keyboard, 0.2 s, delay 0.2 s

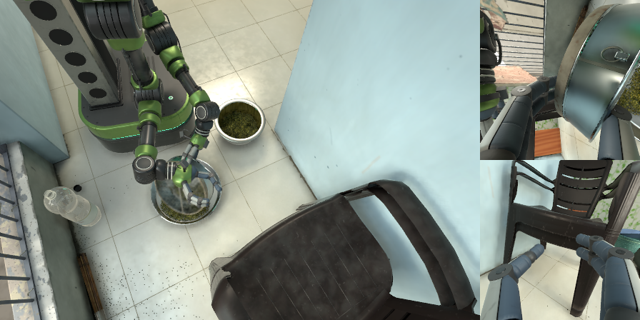R -54 890 276, 81 -3 -59, -58 -27 -77, 49, tips 0 -34 146, 12 33 146, -12 33 146. L -170 1045 438, -41 20 -89, 8 98 19, 16, tips 0 26 142, 12 -6 147, -12 -8 147. Camera 1290, 4 91 41, 100 -4 0

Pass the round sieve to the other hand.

R> a1 r9 w1 i1 q1 l1 x1 L> d25 r12 w3 q5 j7 x15 index 0 1 -1 middle 0 1 -1
